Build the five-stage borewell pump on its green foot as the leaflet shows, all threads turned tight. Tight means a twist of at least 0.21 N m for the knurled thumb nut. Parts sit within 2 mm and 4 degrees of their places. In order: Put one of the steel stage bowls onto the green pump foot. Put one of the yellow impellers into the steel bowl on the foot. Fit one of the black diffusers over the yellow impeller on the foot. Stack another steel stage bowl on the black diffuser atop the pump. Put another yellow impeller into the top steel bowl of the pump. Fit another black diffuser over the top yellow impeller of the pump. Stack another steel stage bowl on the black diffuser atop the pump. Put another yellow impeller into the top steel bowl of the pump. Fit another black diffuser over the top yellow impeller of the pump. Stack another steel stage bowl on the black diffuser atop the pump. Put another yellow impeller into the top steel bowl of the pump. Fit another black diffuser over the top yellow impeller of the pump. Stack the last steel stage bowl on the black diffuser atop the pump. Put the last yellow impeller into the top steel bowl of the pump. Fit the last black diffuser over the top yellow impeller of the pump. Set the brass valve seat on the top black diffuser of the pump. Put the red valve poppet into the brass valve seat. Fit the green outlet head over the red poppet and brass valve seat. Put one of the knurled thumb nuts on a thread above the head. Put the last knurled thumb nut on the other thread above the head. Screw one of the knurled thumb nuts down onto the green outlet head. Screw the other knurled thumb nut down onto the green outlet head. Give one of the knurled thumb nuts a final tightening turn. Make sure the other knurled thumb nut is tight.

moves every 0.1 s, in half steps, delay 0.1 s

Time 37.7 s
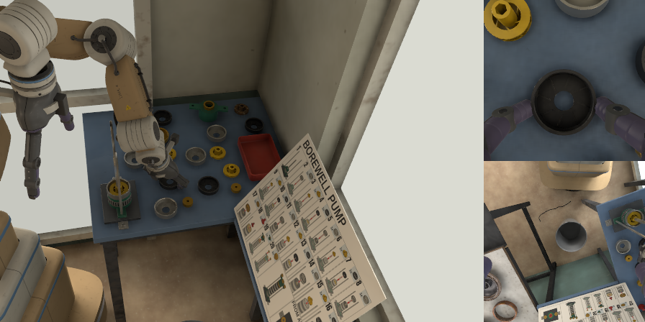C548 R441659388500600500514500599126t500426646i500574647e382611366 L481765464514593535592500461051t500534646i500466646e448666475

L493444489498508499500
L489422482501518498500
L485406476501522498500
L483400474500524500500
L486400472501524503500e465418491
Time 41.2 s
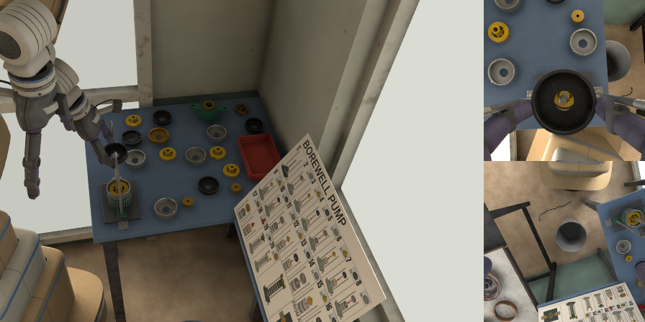C548 R441659388500600500514500599126t500426646i500574647e382611366 L450722446536593510525500403051t500534646i500466646e428625482

L498582499498500499500e538554462
L497578501
L497576501
L497558501
L497534501
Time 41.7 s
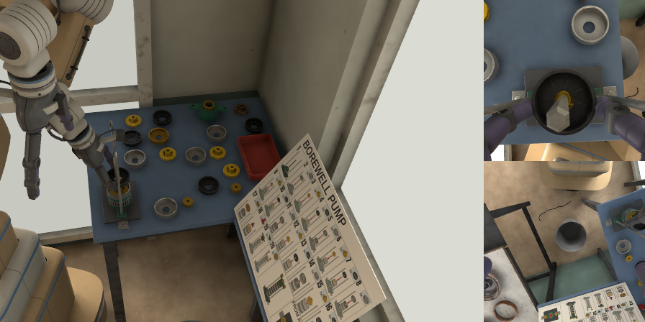C548 R441659388500600500514500599126t500426646i500574647e382611366 L450746446536593510526500403051t500534646i500466646e439642471

L497520501
L498512499
hold
hold
hold
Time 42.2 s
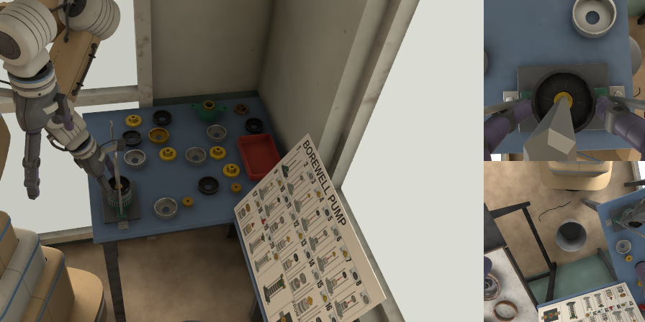C548 R441659388500600500514500599126t500426646i500574647e382611366 L450750446536593509525500403051t500534646i500466646e440645469

Lt500495499i500508499
Lt500501500i500501500
Lt500502500i500498500
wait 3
L489492496
L477484493
L474464483502500501500
L475444473t500505500i500496500
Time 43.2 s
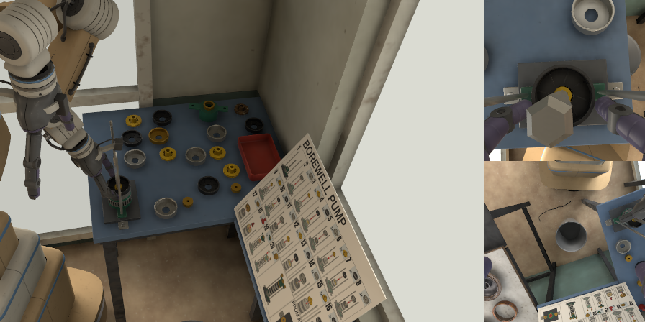C548 R441659388500600500514500599126t500426646i500574647e382611366 L448749445537593509525499403055t500536646i500464646e439644468

L485422463
L495408458500500500500e457436509
L504400455t500501500e454438512
L510404457e458452512
L519414468
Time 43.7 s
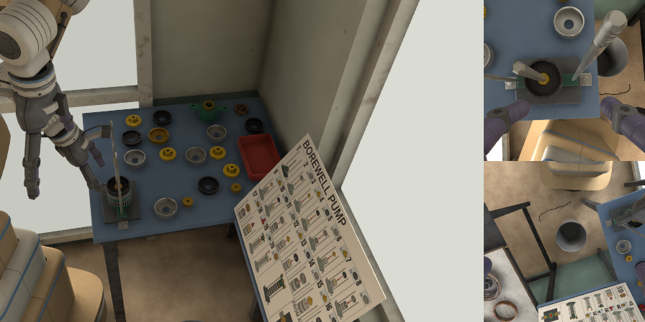C548 R441659388500600500514500599126t500426646i500574647e382611366 L446725434537593509525500403063t500541646i500461646e426626469

L526432483
L537458508
L547484530
L557512552
L560532566
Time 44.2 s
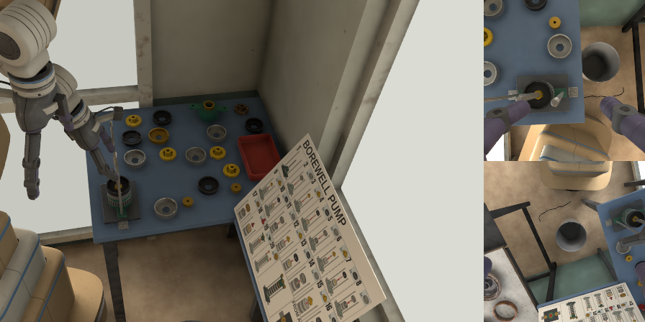C548 R441659387500600500514500599126t500426646i500574647e382611366 L456714435536593509525500403063t500541646i500461646e427624478

L560544574
L555550575e532536557
L552554574e529538554
L548556573e527542553
L548558573e529556560
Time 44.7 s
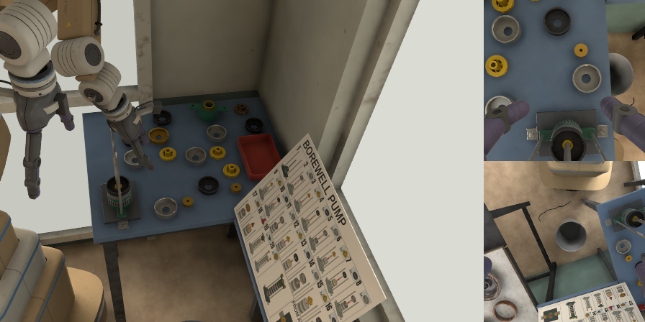C548 R441659388500600500514500599126t500426646i500574647e382611366 L471726453536593509525500403063t500541646i500461646e434632490

L548560573e532576569
L550560573e527586572
L550560573e516582566
L548558573e508578559
L547556570e502572551
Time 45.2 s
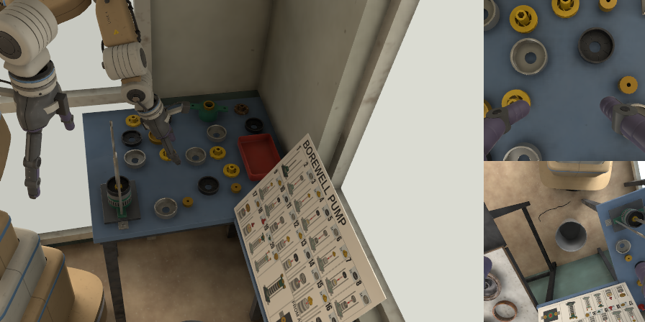C548 R441659388500600500514500599126t500426646i500574647e382611366 L486744475535593509525500403063t500541646i500461646e440655512

L543554562
L536550552
L520540530
L506532508
L500518500
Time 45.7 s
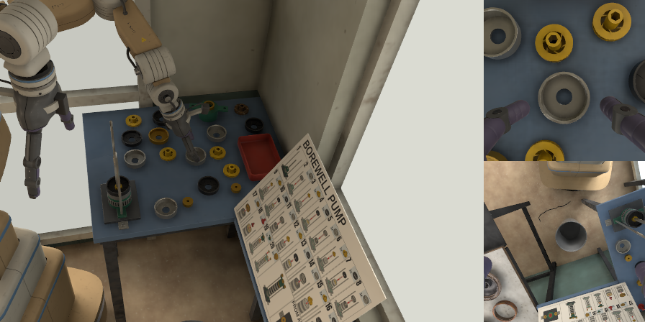C548 R441659388500600500514500599126t500426646i500574647e382611366 L496758489536593509525500403063t500541646i500461646e441666517

hold
hold
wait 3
L497496497
hold
hold
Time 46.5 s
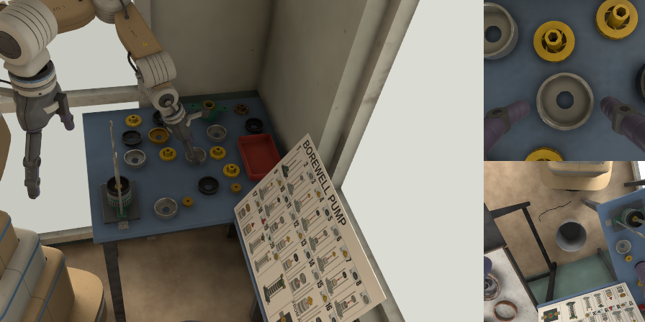C548 R441659388500600500514500599126t500426646i500574647e382611366 L496760489536593509525500403063t500541646i500461646e441666517

L499496497
hold
L497500497
L497512497
L496524499t500495500i500505500
L496522499
L496514499t500495500i500505500
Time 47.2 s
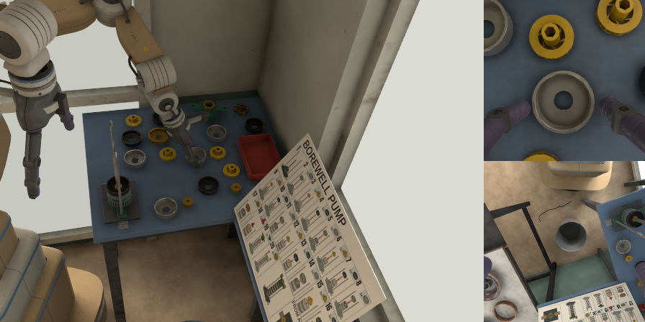C548 R441659388500600500514500599126t500426646i500574647e382611366 L495765488536593509525500403057t500537646i500463646e441669516

L499504497t500495500i500505500
Lt500495500i500499500
L498496499500498500500i500506499
Lt500493498i500514497
Lt500489497i500521495
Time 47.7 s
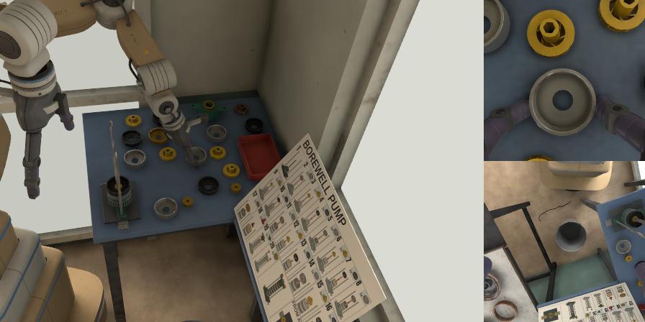C548 R441659388500600500514500599126t500426646i500574647e382611366 L496766488536593510526500403052t500534646i500466646e442670516

Li500520496
Lt500487497
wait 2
L496484499
L494466498
L477446493
L458432486
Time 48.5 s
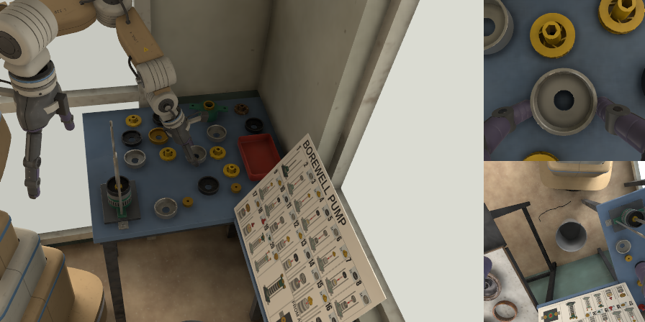C548 R441659388500600500514500599126t500426646i500574647e382611366 L495761488536593510526500403051t500534646i500466646e440666518

L447420483
L441412481502500501500
L441410474
L444412467e485440487
L446412459e482422471
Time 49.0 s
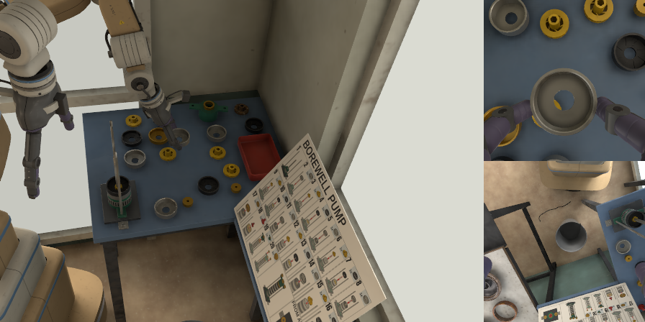C548 R441659388500600500514500599126t500426646i500574647e382611366 L480739483537592510526500403051t500534646i500466646e435652520

L450412452e478412459
L452414448501500503500e470412457
L450414446e463416452
L451416444e461428453
L453416445e452430453
